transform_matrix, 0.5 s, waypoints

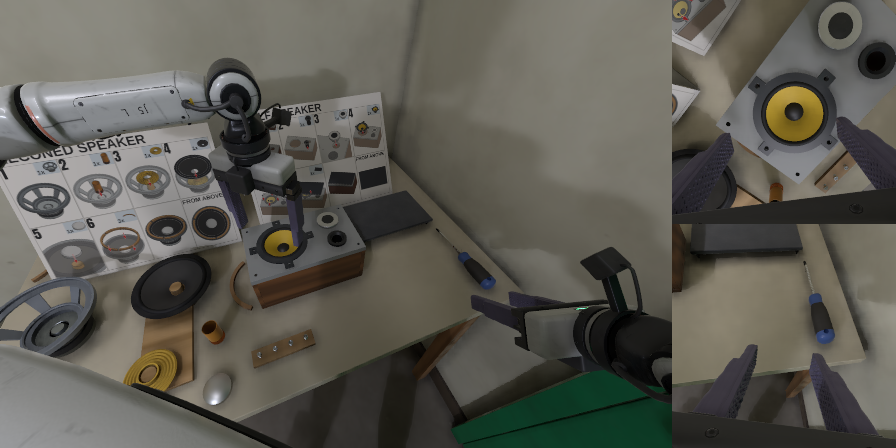R 444 -176 113, 59 26 -77, 41 -91 0, 60. L 439 261 159, -1 1 -100, -6 -100 0, 118. Base. Head 18 46. Camera 147 24 536, 66 22 -72, 31 -95 0
right matrix: 0.702 0.406 0.585 0.444 0.309 -0.914 0.264 -0.176 0.642 -0.004 -0.767 0.113; gripper: 0.060
left matrix: 0.998 -0.056 -0.012 0.439 -0.056 -0.998 0.005 0.261 -0.012 -0.004 -1.000 0.159; gripper: 0.118
base: 0.000 0.000 0.000
head: 0.318 0.801

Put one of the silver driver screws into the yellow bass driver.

right matrix: 0.702 0.406 0.585 0.444 0.310 -0.914 0.262 -0.174 0.641 -0.003 -0.767 0.113
left matrix: 0.998 -0.056 -0.011 0.439 -0.056 -0.998 0.004 0.262 -0.011 -0.003 -1.000 0.158
base: 0.000 0.000 0.171
head: 0.317 0.801
